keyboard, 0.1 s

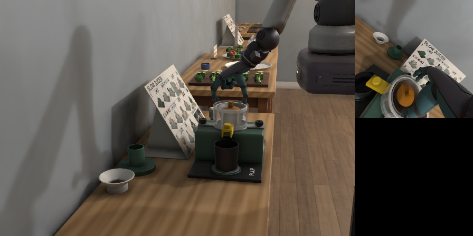R 166 384 1398, -3 100 3, -97 -3 25, 84, tips 15 -5 123, 24 97 124, 6 91 126, -10 40 66, -21 40 59. Base. Camera 603, -1 30 95, 100 3 0

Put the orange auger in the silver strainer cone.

> a22 s5 q1 x7 thumb 0 5 1 index 0 -3 0
